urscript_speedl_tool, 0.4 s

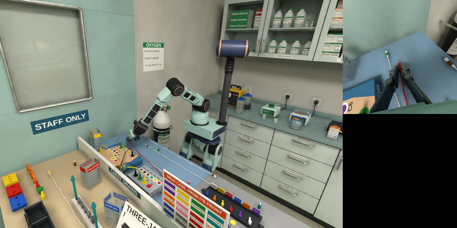R -309 728 1310, -46 66 59, 80 2 60, 10. Base. Camera 1621, 1 36 93, 100 -3 0

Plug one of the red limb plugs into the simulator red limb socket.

speedl(in_tool([0.021, -0.062, -0.132, -0.04, -0.41, 0.40]), a=5)
rq_move(255)
set_base([0.000, 0.000, 0.000])
